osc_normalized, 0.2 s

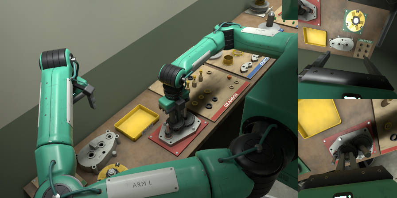R 452 44 81, -1 0 -100, -20 -98 0, 14. L 598 348 263, 1 -1 -100, 0 100 -1, 110. Base. Camera -32 628 880, 54 -51 -67, -75 -66 -10

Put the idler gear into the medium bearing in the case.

[0.001, 0.005, -0.041, 0.000, 0.000, 0.000, 1.00, 0.000, 0.000, 0.000, 0.000, 0.000, 0.000, -1.00, 0.000, 0.000, 0.000]
